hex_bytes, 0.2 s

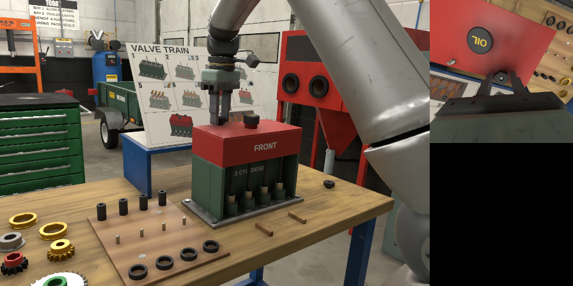R 18 148 800, 0 100 0, -55 0 -84, 40. Base. Camera 366, 1 26 97, 100 -4 0

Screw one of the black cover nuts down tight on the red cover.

8008008008007FF798A3E800800800
